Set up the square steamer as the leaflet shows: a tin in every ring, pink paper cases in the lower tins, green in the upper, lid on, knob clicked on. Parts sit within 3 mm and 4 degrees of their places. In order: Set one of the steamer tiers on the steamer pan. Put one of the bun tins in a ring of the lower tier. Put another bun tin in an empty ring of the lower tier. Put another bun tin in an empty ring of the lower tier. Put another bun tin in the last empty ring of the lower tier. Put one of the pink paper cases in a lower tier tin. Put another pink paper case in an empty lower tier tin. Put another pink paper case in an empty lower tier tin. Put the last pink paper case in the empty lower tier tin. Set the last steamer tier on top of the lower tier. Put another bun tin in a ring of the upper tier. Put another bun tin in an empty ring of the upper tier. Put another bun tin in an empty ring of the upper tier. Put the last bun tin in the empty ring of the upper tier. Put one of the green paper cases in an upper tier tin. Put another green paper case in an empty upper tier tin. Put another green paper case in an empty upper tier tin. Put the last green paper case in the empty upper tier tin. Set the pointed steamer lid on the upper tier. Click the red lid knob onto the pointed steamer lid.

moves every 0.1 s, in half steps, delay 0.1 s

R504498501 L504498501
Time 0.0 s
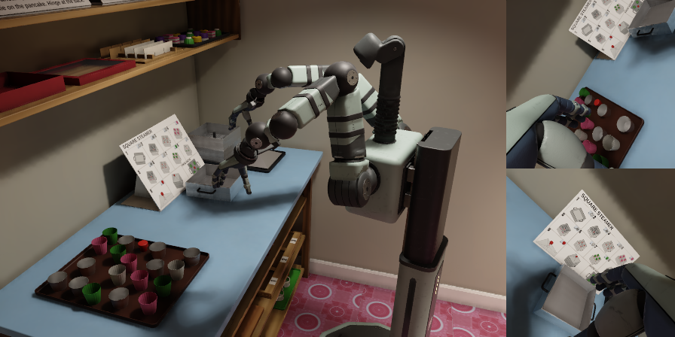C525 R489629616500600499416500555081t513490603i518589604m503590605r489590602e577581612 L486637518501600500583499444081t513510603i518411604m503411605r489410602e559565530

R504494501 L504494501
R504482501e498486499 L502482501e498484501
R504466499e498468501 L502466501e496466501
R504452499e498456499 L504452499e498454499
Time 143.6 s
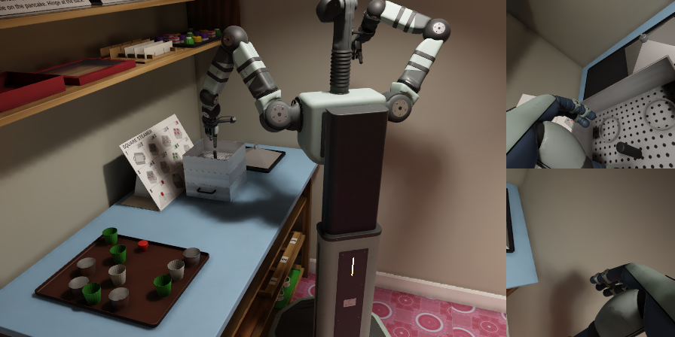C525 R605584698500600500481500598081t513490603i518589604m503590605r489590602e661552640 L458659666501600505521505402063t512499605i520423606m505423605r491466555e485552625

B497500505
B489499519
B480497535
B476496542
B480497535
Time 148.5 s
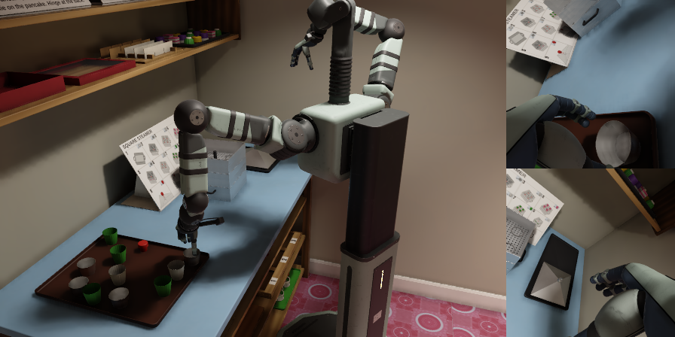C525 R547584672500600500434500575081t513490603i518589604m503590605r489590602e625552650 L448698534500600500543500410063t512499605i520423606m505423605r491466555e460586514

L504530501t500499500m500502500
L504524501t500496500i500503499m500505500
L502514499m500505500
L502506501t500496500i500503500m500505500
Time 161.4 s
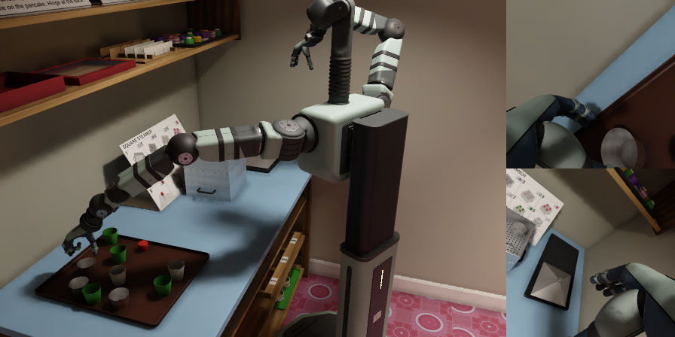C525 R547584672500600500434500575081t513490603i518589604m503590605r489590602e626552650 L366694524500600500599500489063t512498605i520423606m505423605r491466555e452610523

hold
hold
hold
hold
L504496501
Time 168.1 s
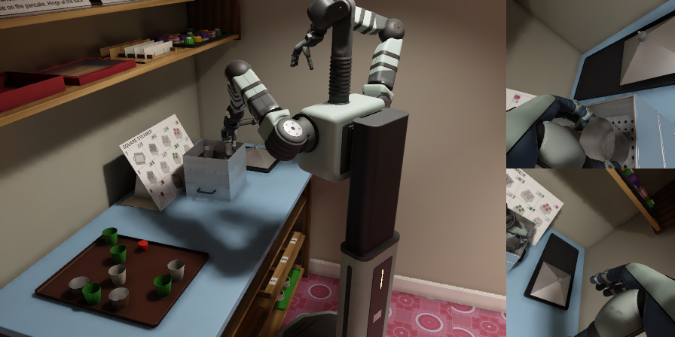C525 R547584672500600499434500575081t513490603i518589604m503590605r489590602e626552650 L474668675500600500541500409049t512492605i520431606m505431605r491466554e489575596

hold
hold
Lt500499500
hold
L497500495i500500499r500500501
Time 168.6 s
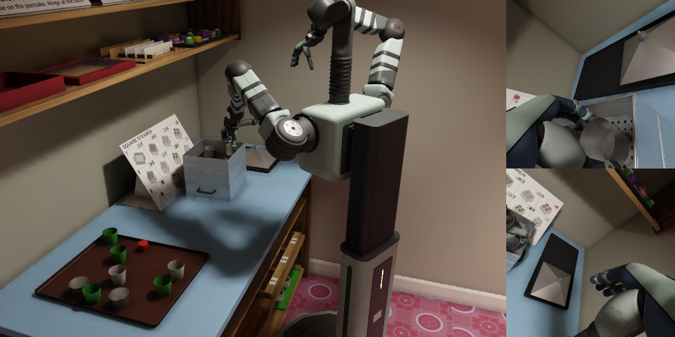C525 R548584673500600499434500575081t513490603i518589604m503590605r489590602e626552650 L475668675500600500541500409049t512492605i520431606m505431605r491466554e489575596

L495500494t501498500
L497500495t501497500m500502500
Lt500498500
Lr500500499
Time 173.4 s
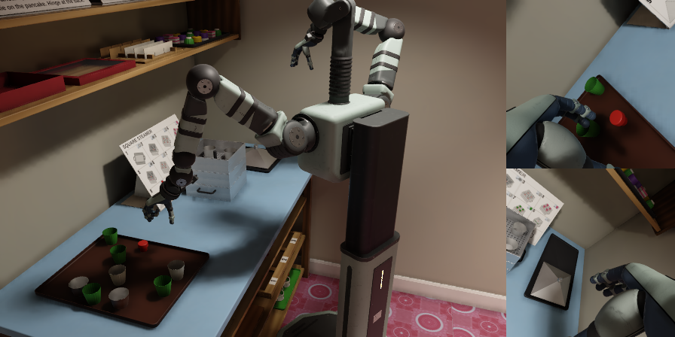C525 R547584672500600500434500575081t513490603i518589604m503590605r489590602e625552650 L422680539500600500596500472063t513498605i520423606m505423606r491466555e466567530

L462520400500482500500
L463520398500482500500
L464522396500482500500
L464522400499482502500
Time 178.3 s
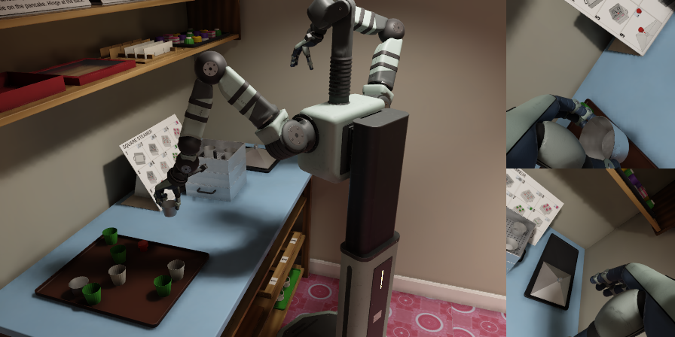C525 R547584672500600500434500575081t513490603i518589604m503590605r489590602e625552650 L432671562500600499587500450046t513490604i520430605m505431605r491466552e475557551

L542474600500520500500t500497500i499500500m500504500r500499498
L542476600500520500500t500497500r500499499
L542476600500520500500t500498500i500499500m500503500r500500501
L542474600502520501500r500501502
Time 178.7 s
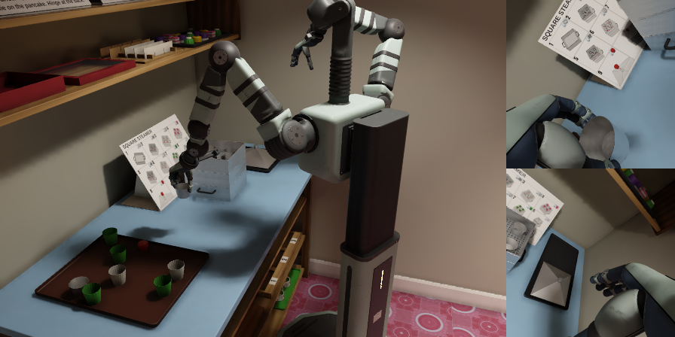C525 R547584672500600500434500575081t513490603i518589604m503590605r489590602e625552650 L440666583500600500579500438048t513491604i519430605m505431606r491465550e485553564

L540474599502520501500r500501502
L540474599502518501500t500498500r500500502
L540476599500518500500r500500502
L542476600500520500500
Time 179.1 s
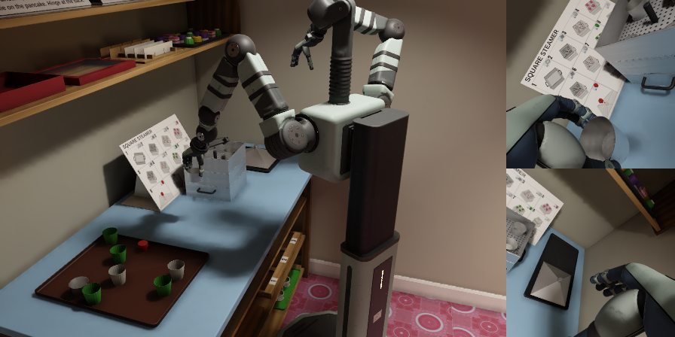C525 R548584672500600500434500575081t513490603i518589604m503590605r489590602e625552650 L447662602500600500570500429048t513491604i520429605m505431606r491466552e493552573

L540476599501520498500i500499500
L540478599502520499500r500500501
L540482601502520501500t500498500m500502499
L542490600500520500500e511514526
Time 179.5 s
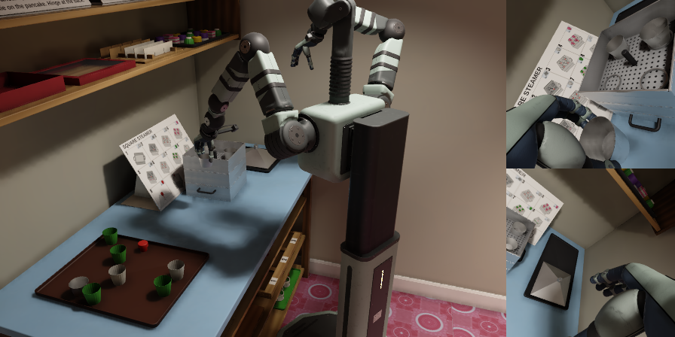C525 R548584672500600499434500575081t513490603i518589604m503590605r489590602e626552650 L456657623500600500560500420049t513491604i520429605m505431606r491466554e503552581

L542498600500520500500e487516517
L538506598502522501500e479524523
L530526575502518501500e482534534
L517552540500512500500
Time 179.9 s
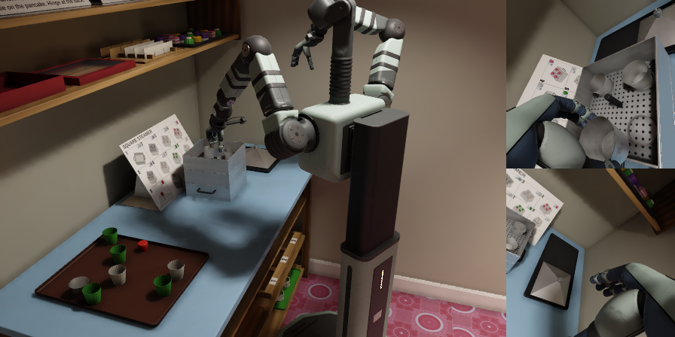C525 R548584672500600499434500575081t513490603i518589604m503590605r489590602e626552650 L464656645500600500547500412049t513492604i520429605m505431605r491466554e503555586

L508558515
L502544501502504501500
L499524496
L499508496
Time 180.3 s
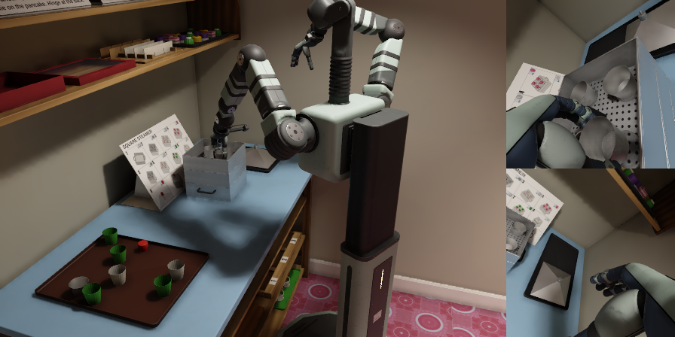C525 R548584673500600499434500575081t513490603i518589604m503590605r489590602e626552650 L466668651500600500541500409049t513492604i520429605m505431605r491466554e499563592

hold
hold
hold
hold
L502510499
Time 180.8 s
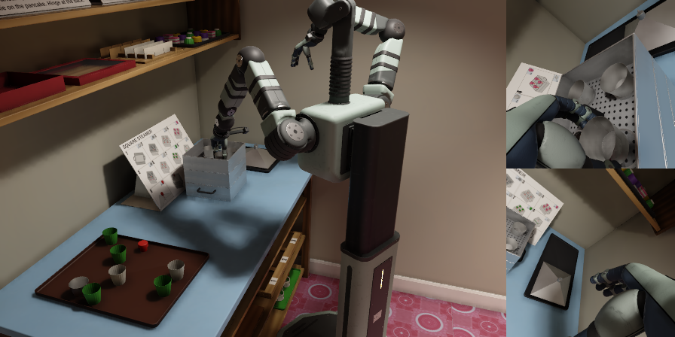C525 R548584672500600499434500575081t513490603i518589604m503590605r489590602e626552650 L466668651500600500541500409049t513492604i520429605m505431605r491466554e499563593

L504522499e483516508
L502524499e476518503
L499518498t500499500m500502500e477514502
L501512498m500501500e485510502
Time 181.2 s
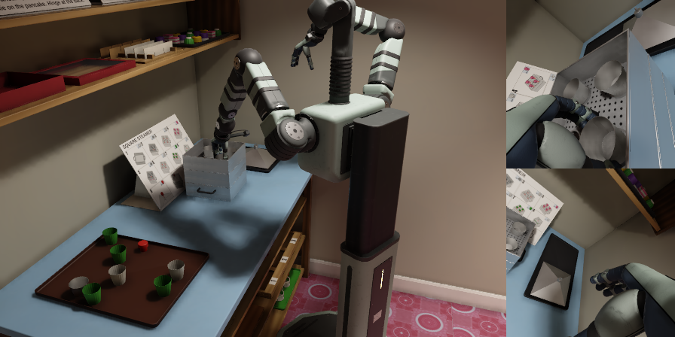C525 R548584672500600499434500575081t513490603i518589604m503590605r489590602e626552650 L467672651500600500541500409049t513492604i520429605m505431605r491466554e497566593

L501506498500500500500t500501500m500499500
Li500499500
Lt500501500i500498500m500499500
Lt500502500i500498500m500499500
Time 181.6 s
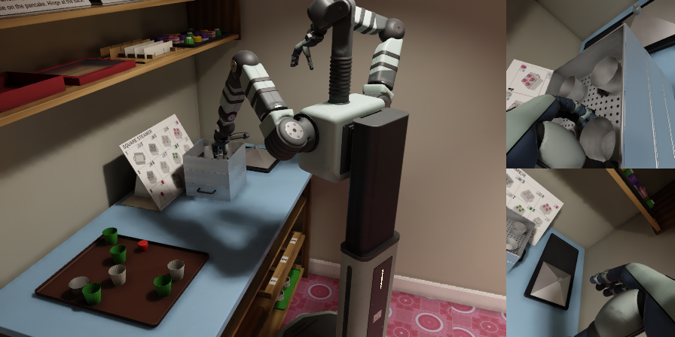C525 R548584672500600499434500575081t513490603i518589604m503590605r489590602e626552650 L466674651500600500541500409051t513493604i520428605m505430605r491466554e495567593

Lt500503500i500496500m500497500
Lt500504500i500497500m500495500
Li500499500r500500501
L501494498t500501500m500498500
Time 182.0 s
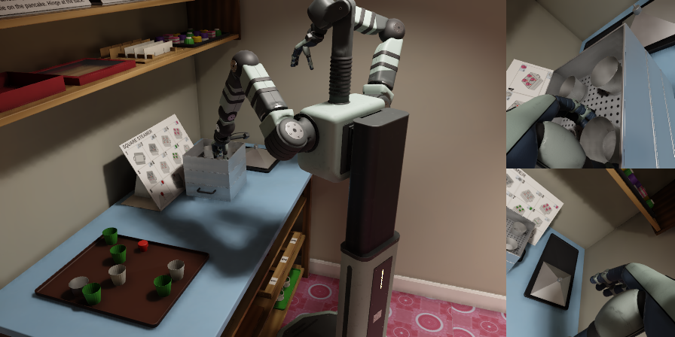C525 R548584672500600499434500575081t513490603i518589604m503590605r489590602e626552650 L466674651500600500541500409058t513496604i520424605m505426605r491466554e495567593

L501470498500498500500t500502500i500498500m500497500
L498446493500494500500t500502500i500498500
L484436470500488500500
L468442445500482500500
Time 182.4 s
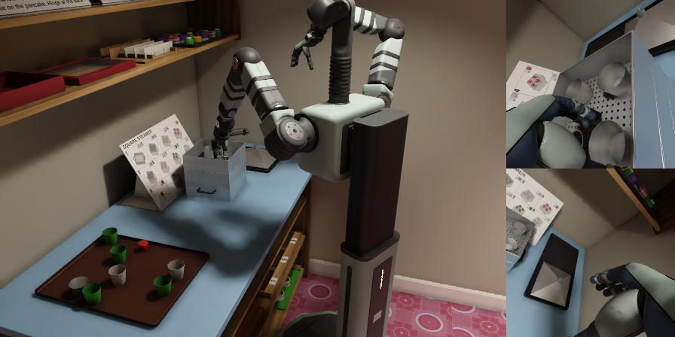C525 R547584673500600499434500575081t513490603i518589604m503590605r489590602e626552650 L466668651500600500543500410062t513497604i520423605m505423605r491466555e497563591

L452466422500480500500
L443488409500478500500
L438502405500476500500
L438508405500476500500
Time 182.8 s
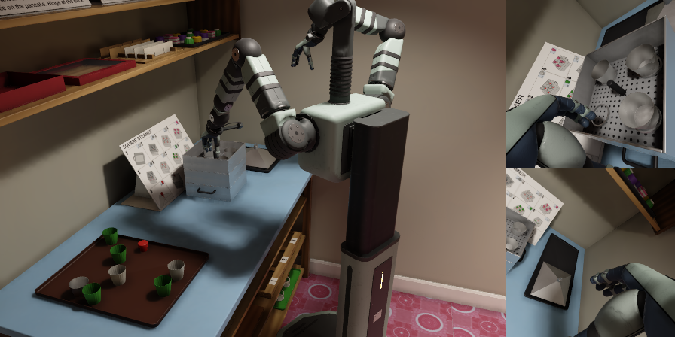C525 R548584672500600499434500575081t513490603i518589604m503590605r489590602e626552650 L456660634500600500557500418063t513498604i520423605m505423605r491466555e494555579

L440512406500478500500
L442516404500478500500
L442520406500478500500
L440522406500478500500
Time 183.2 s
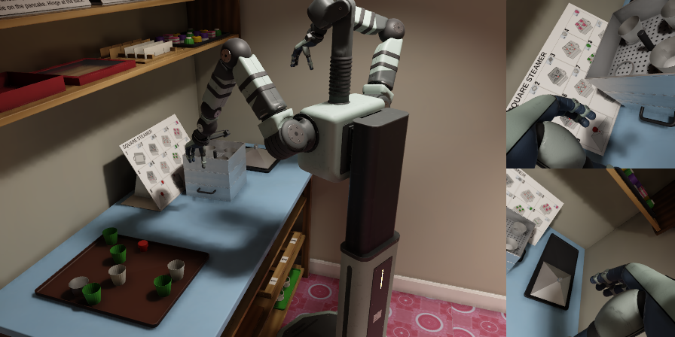C525 R548584672500600499434500575081t513490603i518589604m503590605r489590602e626552650 L443663614500600500570500428063t513498604i520423605m505423605r491466555e485555570

L440522406500478500500
L442522406500476500500
L442520406498476499500
L442520406499478502500
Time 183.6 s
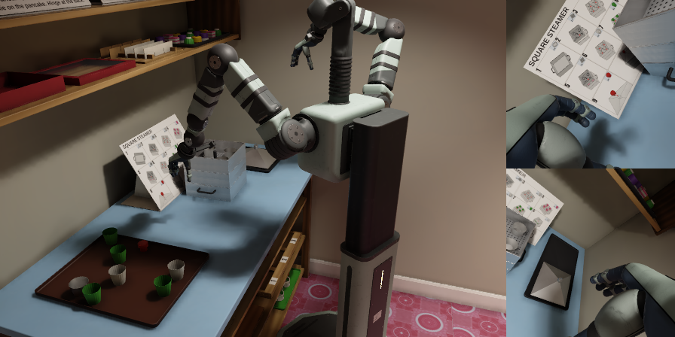C525 R547584672500600499434500575081t513490603i518589604m503590605r489590602e626552650 L431668595500600500581500441063t513498604i520423605m505423605r491466555e476558561

L442520406499478502500
L442522406500476500500
L442522406500476500500
L443522409500478500500
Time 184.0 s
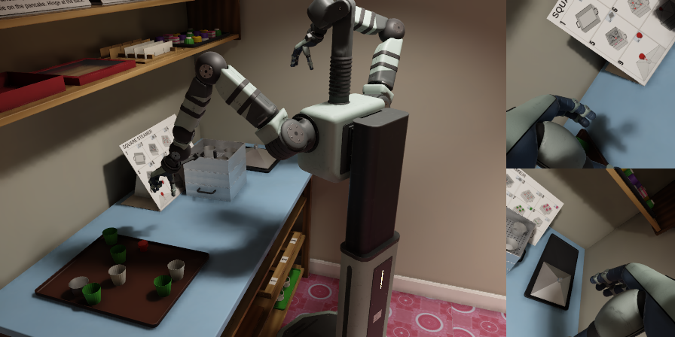C525 R547584672500600499434500575081t513490603i518589604m503590605r489590602e626552650 L418673575500600500589500455063t513498604i520423605m505423605r491466555e469563551

L444520407500478500500
L442520406500476500500
L442520406499476502500
L443522409499478502500
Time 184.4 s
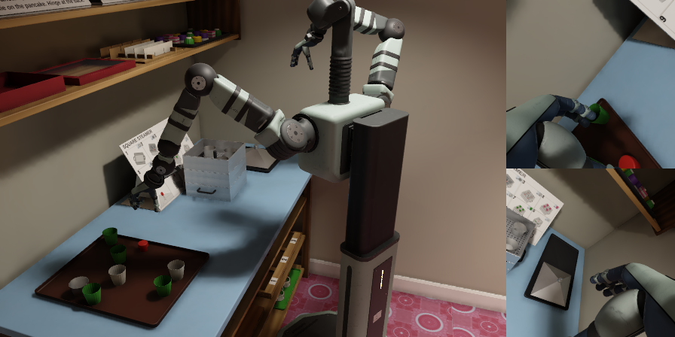C525 R547584672500600500434500575081t513490603i518589604m503590605r489590602e626552650 L407677558501600501595500469063t513498604i520423605m505423605r491466555e464568544

L443520409499478502500
L444520407500478500500
L443520409500478500500
L442520406499476502500
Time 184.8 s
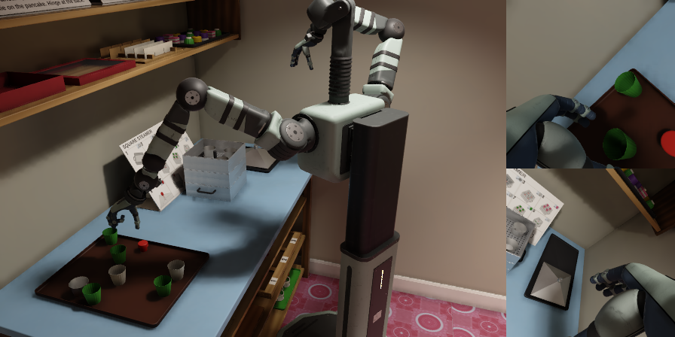C525 R547584672500600500434500575081t513490603i518589604m503590605r489590602e626552650 L394683536501600500599500486063t513498604i520423605m505423605r491466555e458579534

L443520409499476502500
L443520409500476500500
L443520411500478500500
L446520414499478502500
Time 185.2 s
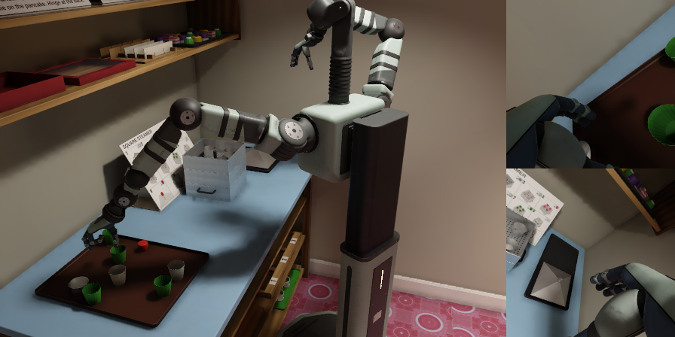C525 R547584672500600500434500575081t513490603i518589604m503590605r489590602e626552650 L381688517501600500600499504063t513498604i520423605m505423605r491466555e454591526

L451520419499480502500
L459518434499482502500
L475518457499488502500
L489518480
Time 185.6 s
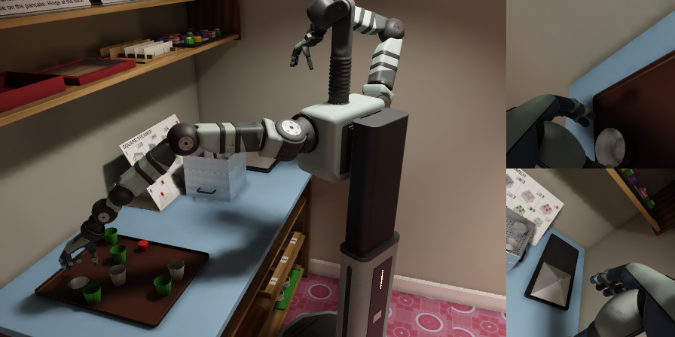C525 R547584672500600500434500575081t513490603i518589604m503590605r489590602e626552650 L372692502501600500599499516063t513498604i520423605m505423605r491466555e453603521

L497510495
L502502499
hold
hold
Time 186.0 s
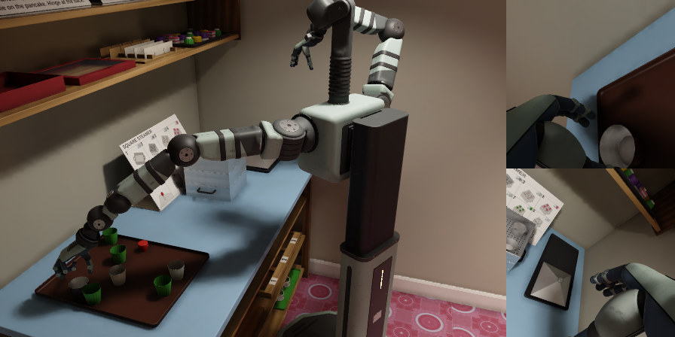C525 R547584672500600500434500575081t513490603i518589604m503590605r489590602e626552650 L370695500500600500598500518063t513498604i520423605m505423605r491466555e453609520

hold
hold
L504498501
L507496504
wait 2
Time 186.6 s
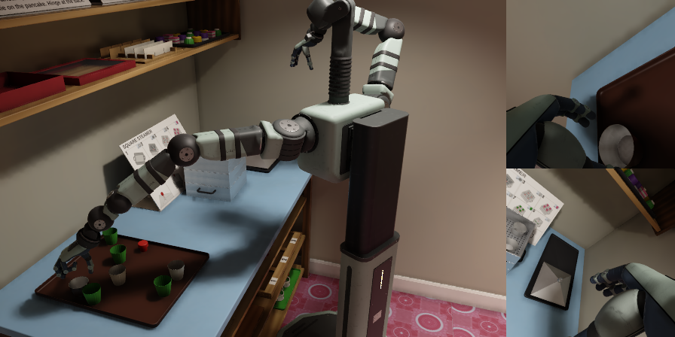C525 R547584672500600500434500575081t513490603i518589604m503590605r489590602e626552650 L371695500500600500598500518063t513498604i520423605m505423605r491466555e453608520

hold
L504500499
L502516501
L502534501
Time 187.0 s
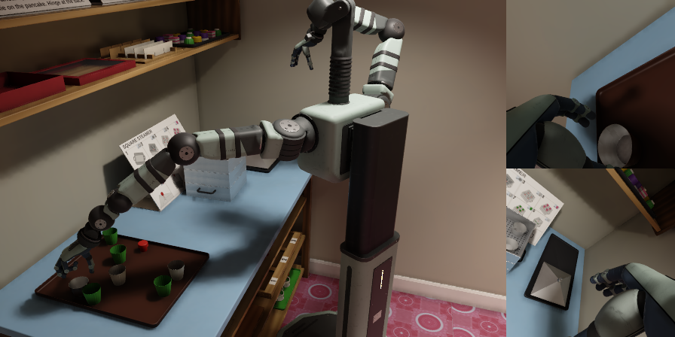C525 R547584672500600500434500575081t513490603i518589604m503590605r489590602e626552650 L371696500500600500598500518063t513498604i520423605m505423605r491466555e453610520

L501540498
L501534498t500498500i500502500m500502500
L502524501t500495500i500505500m500505500
L504512501t500495500i500505500
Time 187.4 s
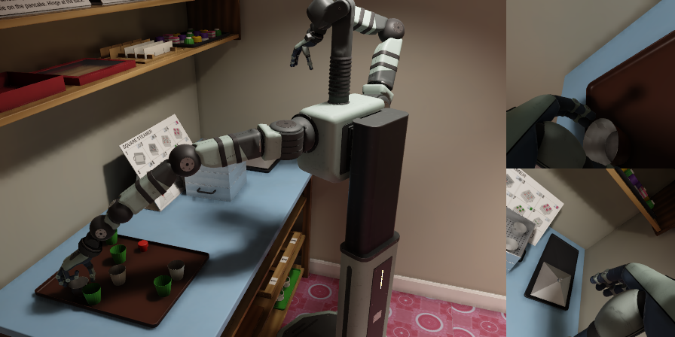C525 R547584672500600500434500575081t513490603i518589604m503590605r489590602e626552650 L370704500500600500598500518059t513496604i520425605m505425605r491466555e453618521

L504504501t500495500i500505500m500505500
Li500502500m500502500
Lt500492500i500504500m500504500r500500499
Lt500499500i500501500m500501500r500500501
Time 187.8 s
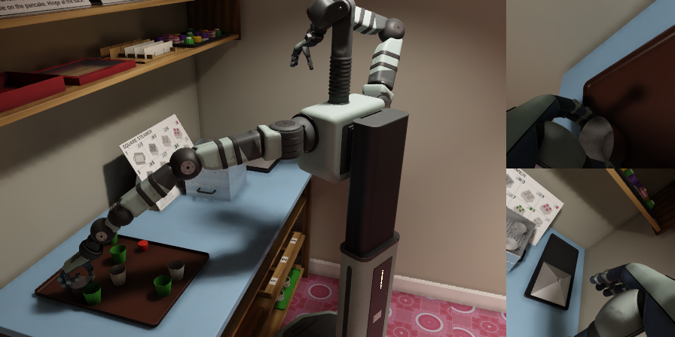C525 R547584672500600500434500575081t513490603i518589604m503590605r489590602e626552650 L370705500500600500598500518050t513492604i520429605m505429605r491466555e453620521

Lm500501500
L504492501r500500501
L504474501500502500500m500501500
L503452503500506500500
L507432510500510500500
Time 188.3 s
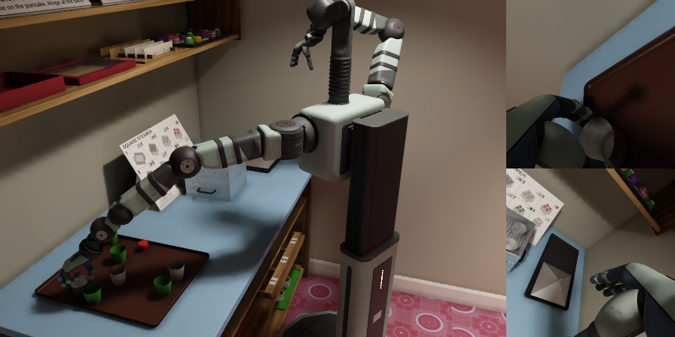C525 R547584672500600500434500575081t513490603i518589604m503590605r489590602e626552650 L370703500500600500598500518049t513492604i520430605m505429605r491466556e453617521

L511420518500512500500m500501500e502418509
L524426540500514500500e503410518
L537446567500518500500
L545462588500522500500
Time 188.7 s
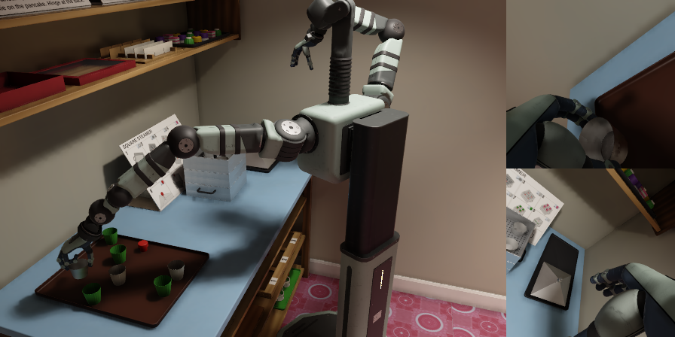C525 R547584672500600500434500575081t513490603i518589604m503590605r489590602e626552650 L373688506500600500600500508049t513492604i520430605m505430605r491466556e454596523

L549470595500522500500m500501499
L549472597500522500500
L549474597500522500500
L549474597500522500500m500501500
